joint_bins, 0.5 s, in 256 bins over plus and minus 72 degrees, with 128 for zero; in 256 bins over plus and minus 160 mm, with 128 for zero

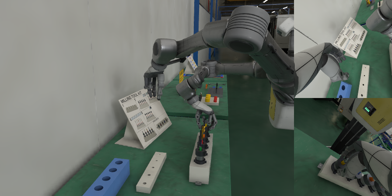R joints 82 34 -75 111 123 -88 -92, 434 -13 128, 0 0 -100, -100 -4 0, 35, tips 15 26 134, 25 77 135, 7 77 135, -11 44 68. L joints 127 82 -118 118 113 -39 7, 610 259 352, 0 0 -100, -73 68 0, 45, tips 14 -20 134, 26 -81 136, 7 -81 135, -11 -43 71. Torso joints 765. Base. Camera 239 1289 627, 36 -90 -25, -93 -37 -2

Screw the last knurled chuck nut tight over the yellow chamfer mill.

126 133 129 131 127 138 142 45 129 142 121 127 121 126 127 121 125 128 129 124 128 128 128 128 128 128 128 111 128 128 128 128 128 128 128 128 128 128 128 128 128 128 128 128
